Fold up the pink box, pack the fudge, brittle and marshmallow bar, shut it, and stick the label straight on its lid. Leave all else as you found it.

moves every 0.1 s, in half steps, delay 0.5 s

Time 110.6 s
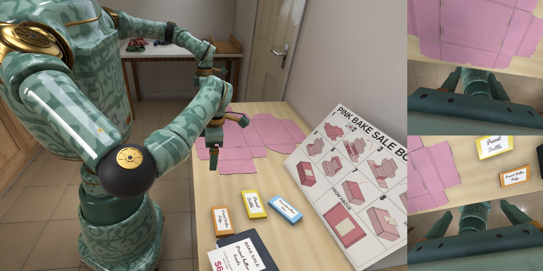C534 R512609390499600510507510401110e474562325 L505608477501600490507490401060e463545541

B517536504
L498498499 B515531504
B513527503
B511522502
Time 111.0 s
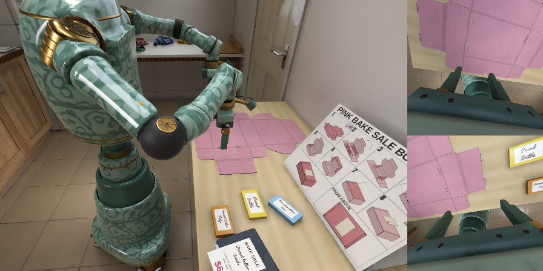C534 R520608414499600510509510401110e484562347 L513608500501599490509490401060e469545564

B508517502
B505511501
B503506500
hold
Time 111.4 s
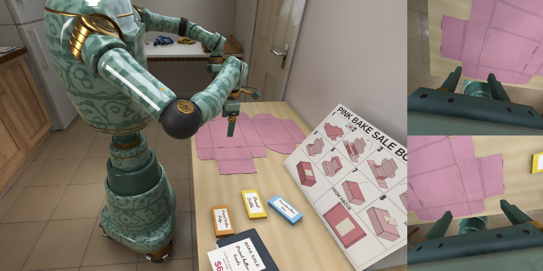C534 R527608431499600510510510401110e490562363 L518608517501599490510490401060e473545579

hold
hold
hold
R536534495500500500460 L536534497
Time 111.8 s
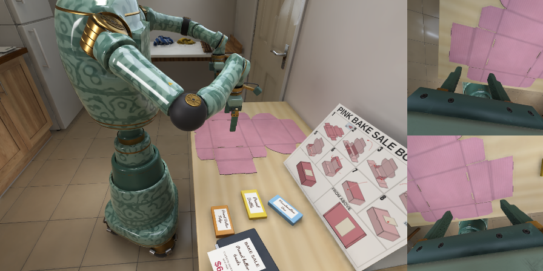C534 R528608436499600510510510401110e493562369 L520608522501599490510490401060e475545585

R573568491500500500460 L574568493
R586582490500500500460 L589582493500502500500
R584582490501502498486 L589580493
R582578489 L585578494
R578576488499500498500 L580576495
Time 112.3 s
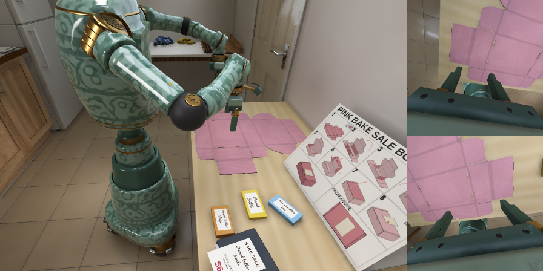C534 R529609436499599510510510401110e493563370 L521609522501599490510490401060e477547583

R562568492 L564568495
R541558495 L545558496
R519546497 L523546498
R507538498 L506538500
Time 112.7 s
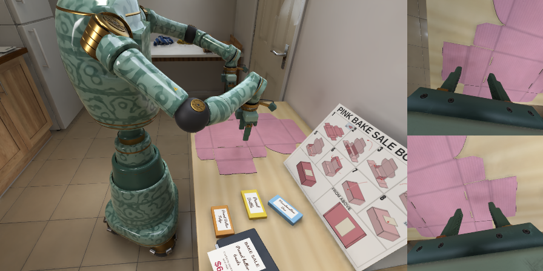C534 R548627434498599510509510401060e495570382 L540627521500600490510490401060e485557567

R502532501 L502532501
R499526502 L502526501
R500514500 L500516500
hold
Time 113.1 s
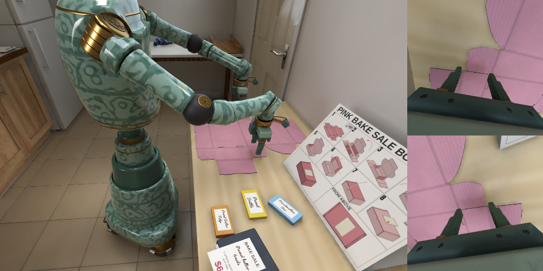C534 R560642432498600509510510401060e498572395 L552641520500599490509490401060e489563552

hold
R498510508 L498508491
R496508515 L496506484
R494504521 L494504476
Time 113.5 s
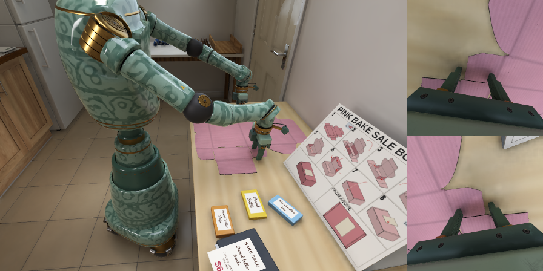C534 R560647432500600509510509401060e498573397 L552647520501600491509491401060e489565548

R493500527 L493500471
R494486523 L496488478
R495470519 L498470485
R497452526508500500500 L499454475
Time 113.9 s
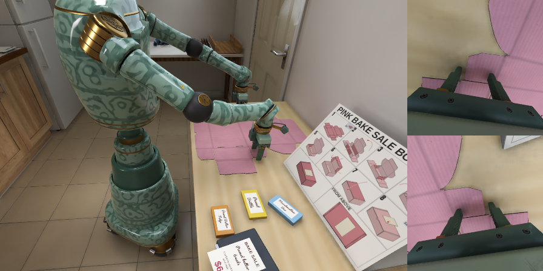C534 R560647432500600507510507401061e498573398 L552647519501600492509492401061e489565548

R495446534 L499448466492500500500
R494448546512498501500 L502446453487500501500
R492454558514498502500 L504452441485500500500
R493464571518500503500 L505462429482502499500e509486490
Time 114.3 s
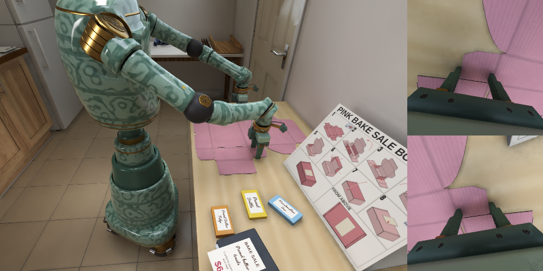C534 R559645434499600507510507401062e498573397 L552646517501600493509493401062e489565550

R492478575524500502500 L505478422476502498500
R492496575531498502500 L506498423469502498500
R492512568536498504500 L504514431463500498500
R493532556540500507500 L505534445459500497500
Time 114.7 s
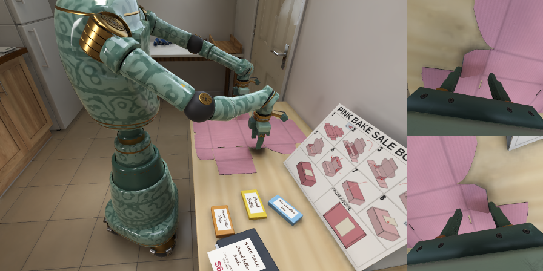C534 R559633440499599510509510401061e500570396 L552634512501599490510490401062e491560551

R495550542540500507500 L503552457459500497500
R496552536540500505500 L506552464462500496500
R495550526532502503500 L501548475468500495500
R496534514519502499500 L499532487480500497500
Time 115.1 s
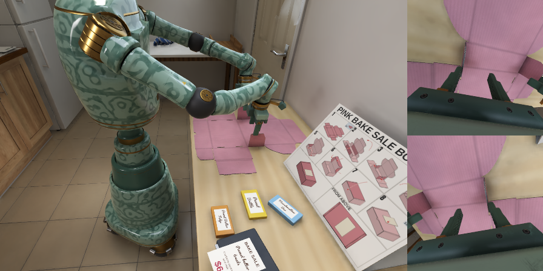C534 R557627455498596527510527404059e500571399 L553627496503596473509473404060e492560548

L499512496
R498502501502500501500 L499504498
hold
hold
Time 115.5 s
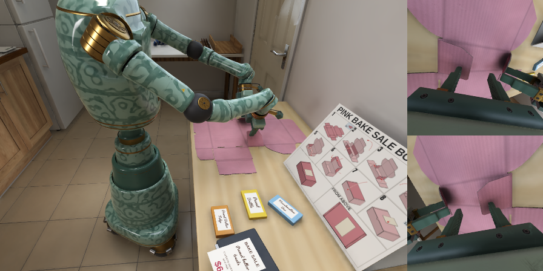C534 R557637464494585552508552415060e496578404 L554638487504585448508448415060e488570542

R500478492492500500500 L498478508508498500500
R501452480480500499500 L496452522520498501500
R502440463474500497500 L494440536524500502500
R502442453474500497540 L494442546526500503540
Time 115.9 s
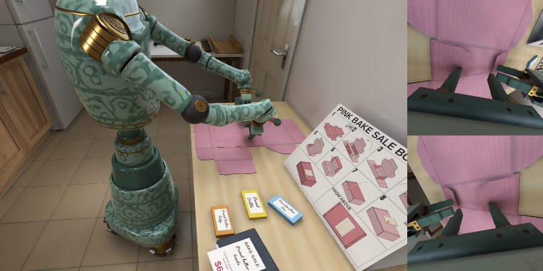C534 R556640465495582557508557418060e495578405 L554640486505582443507443418060e487571541

R502448449477500500540 L490448551524500504540
R496456445480498499538 L485458554520500503540e503460542
R480480437482498499500 L470482558518502503520e492474552
R464504426482500499500 L449504565518502503500
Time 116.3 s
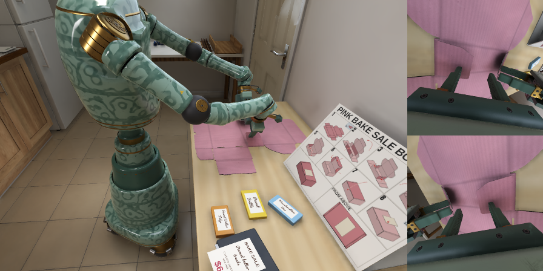C534 R557633462496587548509549413060e497576399 L554634489505587452508451413060e488567549

R450522410480500499500 L433520579522500504500
R442526395475500499500 L421526592524500502500
R436530391473500499500 L416530595526500503500
R441532397476500498500 L421532591524500504500
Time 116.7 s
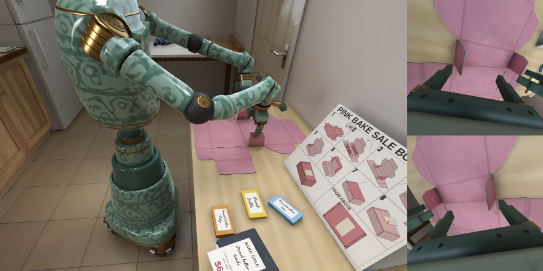C534 R556623450498594533510533406110e497571390 L551624501504594467509467406100e488559559

R456540420484500500500 L442540569518500503500
R471548448489500501500 L463548546512500503500
R485554473 L481554524
R494556490 L493558511
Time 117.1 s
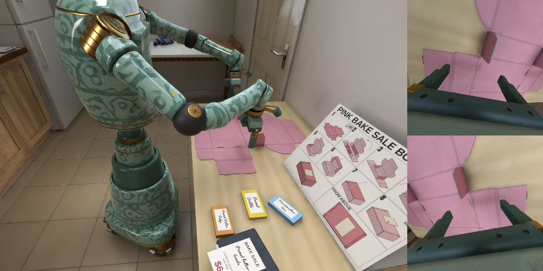C534 R545628430499599517510517402110e489572372 L536629519503598483509483402110e479558576

R499548498 L499548502
R499534502 L501534498
R499518512 L499516487
R496502522 L501502480
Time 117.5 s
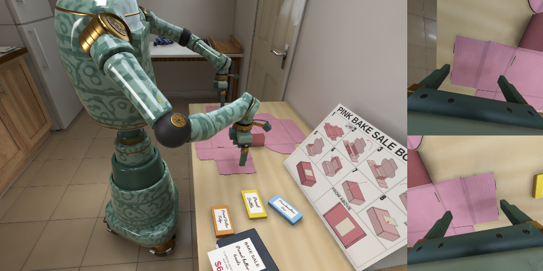C534 R536639414500600506510506401110e482574366 L525640532500600494510494401110e473561581

R497488520500500500500 L501488480
R500472515 L500472484
R497458520 L500458477
R495450528508500500500 L500450471492500498500
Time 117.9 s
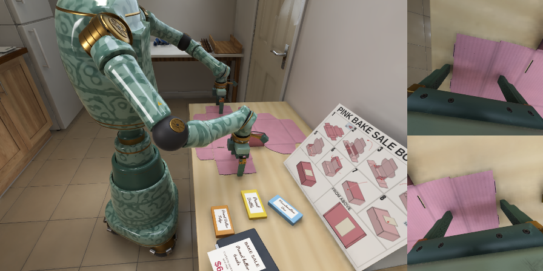C534 R536647414499600505510505401110e481577369 L525647532500600495510495401110e473565578

R494448538516500502500 L502446461486500498500
R495448548520500501500 L503448451480502499500
R494454561522498502500 L504454439478502498500
R492466568522498504500 L506466431478502498500
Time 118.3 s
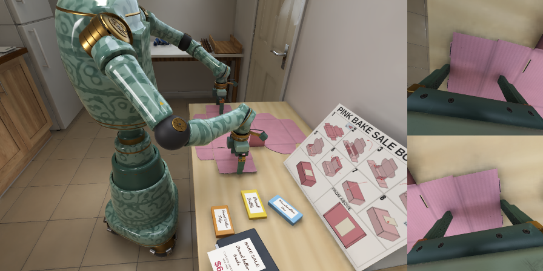C534 R536642416500600503510503401110e483575368 L525642530500600497510497401110e474563578

R492480575526498503500 L506480425473502499500
R492494575530498504500 L506496423469500498500
R493516573532500505500 L507518427468500497500
R493532562532500505500 L507534438468502497500
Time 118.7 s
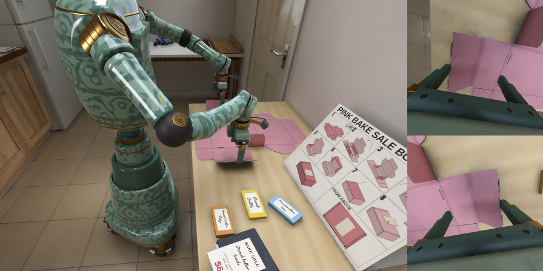C534 R535631423500600510509510401110e485572367 L525632524501599490510490401110e476559579

R495532534522500504500 L503534468478502498500
hold
L497496495
L497498497
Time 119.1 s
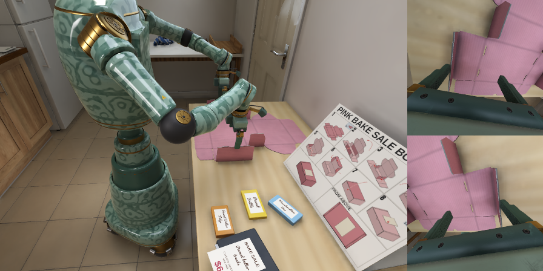C534 R534625438498597525510525404109e486574372 L527626509503597475510475404109e478561575

hold
R500500500 L500498500
R499478479492500498500 L494478521508500500500
R497454451482500497500 L487454546518500501500
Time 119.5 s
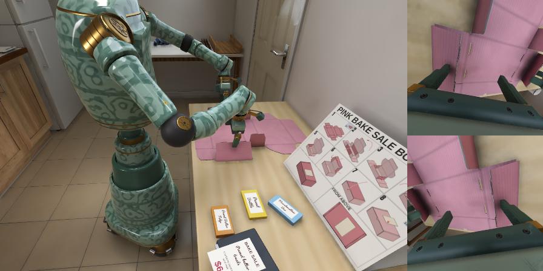C534 R534630444496593536509536407110e484577373 L528630503503593464509464407110e476565574

R482454452478500498500 L473454545522500502500
R463470467480500499460 L458470526520500503460
R438490475480500499460 L434490513520500503460
R414506473480500499460 L410506511520500503465
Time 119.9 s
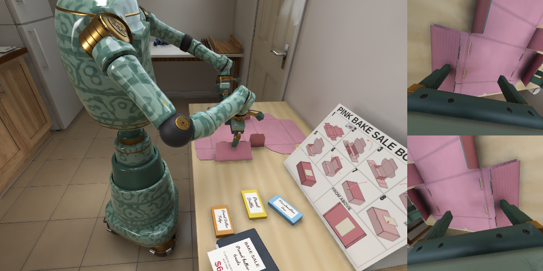C534 R533629443496593536509536407110e485576372 L527630503503593464509464407110e476563575

R415520469484498500486 L411520515518500503500
R430530468488498499500 L424532521514500502500
R456554478494500500500 L452556516
R480576490 L478576506
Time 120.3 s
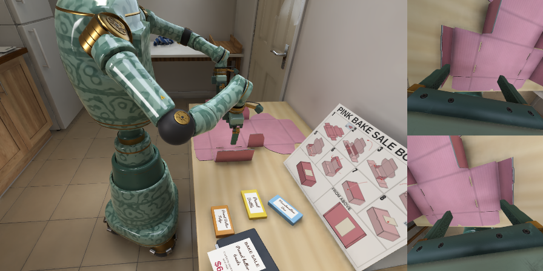C534 R528621434499598521509521403089e484570365 L520622511502598478509478403080e475557581

R495580496 L493580502502500501500
R500570500 L500570500
R500554500 L500554500
R500538500 L500538500
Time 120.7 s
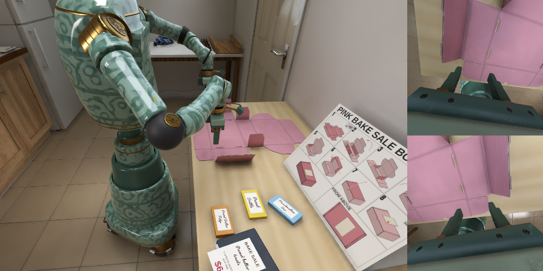C534 R511627428500599510510510401060e477571359 L503627514502599490510489401060e470559584

R498520506 L499522496
R498506514 L501506488
R497502518e500512515 L501504482
R499500520 L501504475
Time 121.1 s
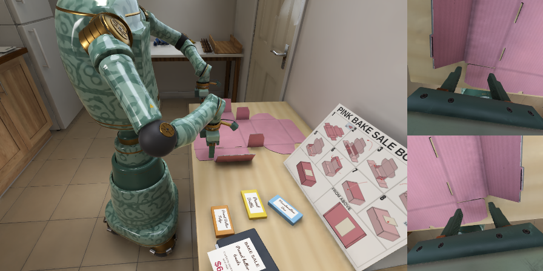C534 R510643427499600510510510401060e473577361 L501644514501600491510491401060e468567580

R500490516 L501492480
R499474512 L501476482
R497456520 L502458478492500500500
R495448528506500500500 L502448471
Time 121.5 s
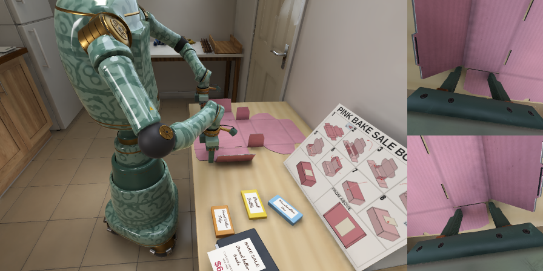C534 R510647428499600509510509401060e473579364 L501647513501600492510492401062e469569578

R493448542510500501500 L501446457490502499500
R494452554514500502500 L503448445486502498500
R492460566518500503500 L504458431482500499500
R491474572522498504500 L506474425478500498500
